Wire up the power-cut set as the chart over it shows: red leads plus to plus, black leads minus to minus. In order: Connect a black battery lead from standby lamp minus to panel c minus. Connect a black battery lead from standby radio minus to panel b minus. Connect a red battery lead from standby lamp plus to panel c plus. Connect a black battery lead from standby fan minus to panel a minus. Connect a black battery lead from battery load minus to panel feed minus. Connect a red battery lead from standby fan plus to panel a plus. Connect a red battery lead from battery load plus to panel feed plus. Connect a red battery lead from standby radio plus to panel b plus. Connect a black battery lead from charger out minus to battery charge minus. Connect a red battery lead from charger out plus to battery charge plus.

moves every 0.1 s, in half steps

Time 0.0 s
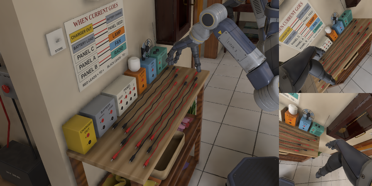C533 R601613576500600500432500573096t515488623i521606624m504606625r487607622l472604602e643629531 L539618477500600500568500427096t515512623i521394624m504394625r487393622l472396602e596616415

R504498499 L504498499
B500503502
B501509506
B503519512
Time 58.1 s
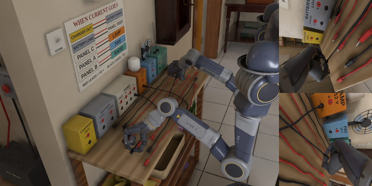C533 R543687580525584549411500546001t517535606i518557608m506545563r490543556l478542551e616676515 L481687434475584452589500454001t518465606i518443607m507455563r490457556l478458551e572678406

hold
hold
R522492491505500497500 L512492489495500503500
R544486481511502494500 L526486480489500506500
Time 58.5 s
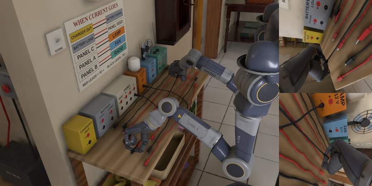C533 R546686579526582551411500546001t517535606i518557608m506545563r490543556l478542551e617677514 L482686432474582449589499454001t518464605i518443607m507455563r490457555l478458551e573678406

R568484471514502493500 L543482471487500509500
R584482463518500491500t501510494i503489493 L558482465483500511500
R592486456516500492500 L565486461484500508500
R595490453514502493500t501512493i502487492 L568490462485500506500t500490495i502511494
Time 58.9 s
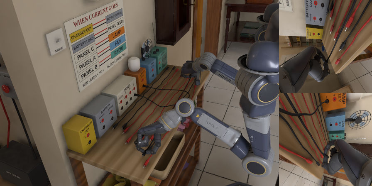C533 R564682571530574560411499546000t516536605i524557608m506545563r490543556l478542551e631678502 L495682425469574441589500453001t519465606i518443607m507455563r490457555l478458551e591677408

R594492451511502492500t501513493i498487492 L568492462488500507500t500488494i503512493e612472520
R592490452511500492500t503515492i500485490e587472420 L567490465488500507500t500486493i503514491e613462518
R580476463516496492500t504518490i504482488 L559476474484502508500t501484491i504516489
R559460476518492491500t504519489i504480486 L543460491482508509500t501482490i504518488
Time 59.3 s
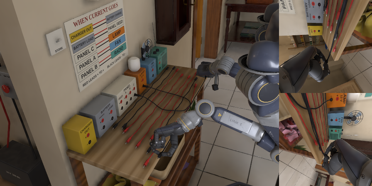C533 R582678562533566568410499544000t515536605i518557609m506545563r490543556l478542551e650673486 L508678419464566434588500452001t519465606i518443607m507455563r490457555l478458551e614670411

R514446502518486491500 L510446519482516509500t501481489i504518487
R473438526516480492500 L485438549484522508500
R458454536511472494500t505517490i504482487r500501500 L476454571489528506500
R464476535504466498500t505513493i503486490m500501499r500501499l500501499 L484474581496534502500
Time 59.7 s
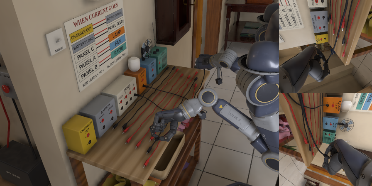C533 R576667567523558578404501528000t514536605i518557609m506545563r490543556l478542551e648674488 L505667430448557436577499437001t518465606i519443608m507455563r490457555l478458551e607673408

R470486534500464500500t505512494i503486491 L493486585500536500500t501483490i504517488
R470490534501462502500t505515493i504485489 L496492588503536501500t500485491i503516489
R468494537501462502500t505517491i504483488l501499500 L495496590503536501500t500489494i503512492m500500499
R466496538500464500500t504519489i504481486r500500501 L493496590500538500500t500490495i503511493
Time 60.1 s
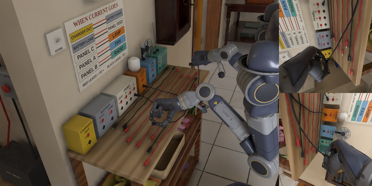C533 R569665575500558582400500500000t515536605i518557609m506546562r490543555l478542550e641676491 L503665450433557453558500418001t518465606i518443608m507455562r490457555l478458551e596676406

R466496538500464500500t504519489m500500501 L493496590500538500500t500488494i503513492
R466496538500462500500i504481486 L493496590502538499500t501486492i503515490m500500501
R468494537501462502500 L494496587502536499500t502484491i500516489
R468494537501462502500 L494496587502536499500t503482489i504518487
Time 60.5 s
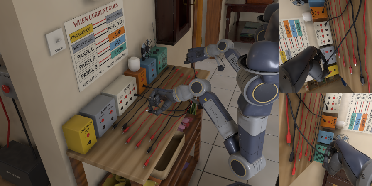C533 R561665583481558579403500476000t515537605i519557609m506546563r490543556l478542550e630678500 L501665468424557470536500407001t517465606i518443608m507455562r490457555l478458551e580678406

R466496538500462500500 L492496588500538500500t503480488
R466496538500462500500t505516490i504482487 L492494588500538500500e417490505
R468496537500464500500t505518489i504481485 L492494588502538499500e415484506
R468498537500464500500t505517490i504482487 L491496586502536499500e421482510
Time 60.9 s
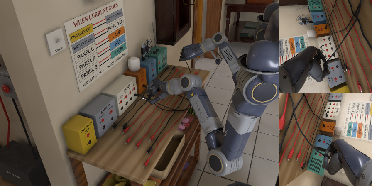C533 R551664592457558570415500447000t515537605i518557609m506546563r490543556l478542550e619676514 L498664491418558495505499400001t517465607i518443608m507455563r490457555l478458551e562676407

R469504536500464500500t504513494i503486491m500500499r500500499l500501500 L490502584503538501500e431480511
R470510534500464500500t503508497i502490494 L488510581502538499500
R468520535496466497500 L484522574502536495500
R462532536494470492500 L483534570499534489500
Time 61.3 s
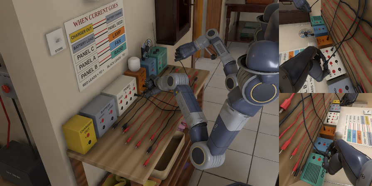C533 R543668600441560555432500427000t516536606i518557609m506546562r490543555l478542550e611671529 L496668510421560517479499402001t517465607i518443608m507455563r490457555l478458551e548671410

R460552535492472489500 L477552564497534486500
R459568533488474486500t503511494i503489492l500499500 L474566559495532482500
R460576532487476484500t503513493i503487491m500500501 L472572553494530480500
R461574529490478485500t503515492i501485490 L470570547495528482500
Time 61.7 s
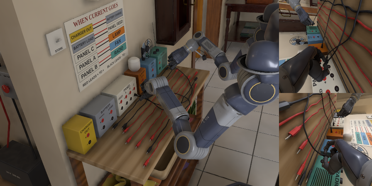C533 R534684607439570537448500415000t516536605i522556608m506546562r490543555l478542550e605663543 L490682524435570530456498410001t517465607i518443608m507455563r490457555l478458551e535663414

R468556521493488486500t503516491i498485490 L469552532496518484500
R476534510493496488500t504518489i502482487 L474532518498506488500
R482518505495500491500t504519489i504481486 L481518508497502490500
R488510504497502495500 L488510502497500495500t503481488i504517488
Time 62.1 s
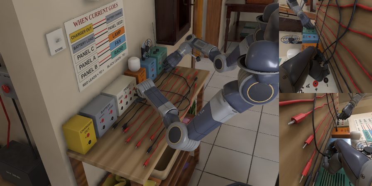C533 R529691610443576532451500413000t515536605i519557609m506546563r490543555l477542550e601654551 L485689528443576531451500413002t517465607i518443608m507455563r490457555l478458551e529657419

Rt504515492i503484489m500500499 L494504501t502486491i503513491m500500499
Rt503511494i502488492l501501500 Lt502490494i502509494l500500499
R501498497t503508496i502490494 Lt502491495
Ri500491494 Lt501491495
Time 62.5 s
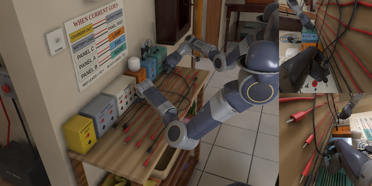C533 R528692610444577532450500413000t516536605i522556608m506546562r490543555l478542550e601654551 L485690528444576531452500412002t518466607i519443608m507455562r490457555l478458550e528657420

Ll500500501
hold
hold
hold
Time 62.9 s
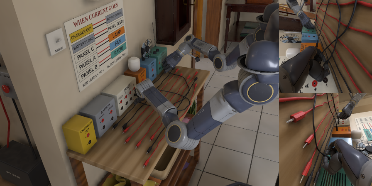C533 R528692610444576532450500413001t516536606i519557608m506546562r490543555l478542550e601654551 L485690528443576531452500412002t518466607i519443607m507455562r490457555l478458551e528657420

hold
R500496496
hold
hold
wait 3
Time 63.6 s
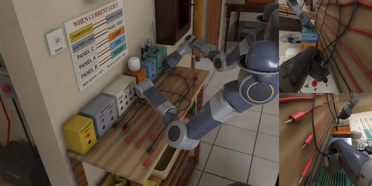C533 R528692610444576532450500413001t516535606i519557608m506546562r490543555l478542550e600654551 L485690528444576531452500412002t518466607i519443607m507455562r490457555l477458551e528657420

hold
R497500499498500496500 L497498499499502498500
R495502503497502495500 L491496500498504496500
R493502504497504495500
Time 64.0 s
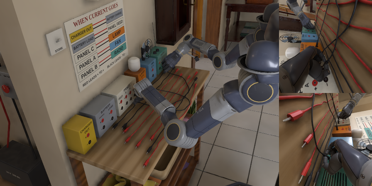C533 R528692611446578531450500414001t516535606i519557608m506546562r490543555l478542550e600652552 L484690528445577531450500413002t518466607i519443607m507455562r490457555l477458551e527656421

R495502503497506495500 L499498498
R494502501 L498500501t500490494i501508495m500500501
R492502497 L496500505
R490500498 L496500505
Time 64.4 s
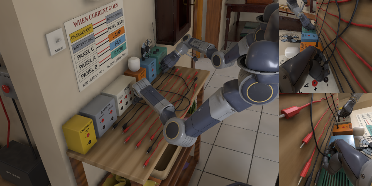C533 R526693611449580531448500415001t516535606i519557608m506546562r490543555l478542550e599651553 L483690530445578531450500413002t518466607i518443607m507455563r490457555l477458551e527655422

R491498500 L496502505
R495498498 Li502509495
R497496499t501510495i502490494m500500501r500500501l500499501 L498500501t501488494i502510495
R499490498501500502500t501512494i502488493 L497496499501500502500t501489494i502509495
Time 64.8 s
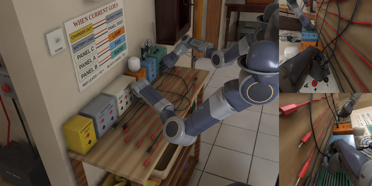C533 R525693612448580532448500415001t517535605i519557608m506546562r490543556l478542551e598650554 L482690530445578531450500413002t518466607i519443608m507455563r490457555l477458551e526654423

R502482499503500505500t502514492i503486491 L497492499503500505500t501487493i502511494
R501482497503500505500t501510495i500490494r500500499 L497490499504500507500t501485492i503513493
R501482497505500504500t501512494 L497490499505500506500t501483490i503514491
R499484498t502514493i502488492 L496492497t501481489i504516490
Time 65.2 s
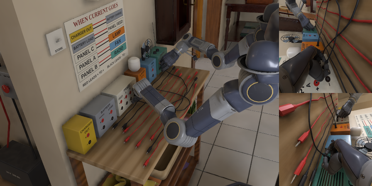C533 R525690612446577534447500415001t517535606i518557608m506546563r490543555l478542551e599651552 L482689530443575534450500413001t519466607i518443608m507455563r490457555l477458551e527655422

R499492498501500502500t502513493m500500499 L496494497t501480487i504518488
Rt501509496i502491495 Lt501479486i504518487
hold
hold
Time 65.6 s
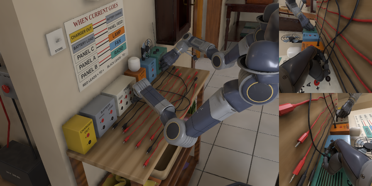C533 R525689612445577534447500415001t517535606i519556608m506546562r490543555l478542551e599651552 L482689530442575534450500413001t519466607i519443608m507455563r490457555l477458551e527655422

hold
hold
hold
hold
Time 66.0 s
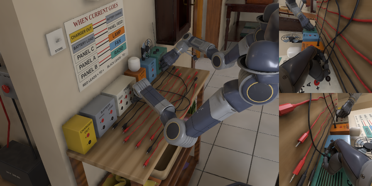C533 R525689612445577534447500415001t517535606i519556608m506546562r490543555l478542551e599651552 L482689530442575534450500413001t519466607i519443608m507455563r490457555l477458551e527655422

hold
R503498496 L501496497
R508498494 L503496496
R513500491 L508496494
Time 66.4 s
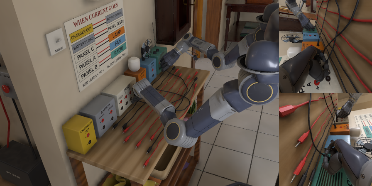C533 R525689612445577534447500415001t516535606i519557608m506546562r490543555l478542551e599652552 L482689530442574534450500413001t519466607i519443608m507455563r490457555l477458551e527655421

R515502490 L511496492t500483489i503515490m500500499l501500500
R508510494500498500500 L514498493499504498500t499487492i502512493l501500499
R501518497 L511504494498508496500t499490494i501509495
R497518499 L504508495496510497500
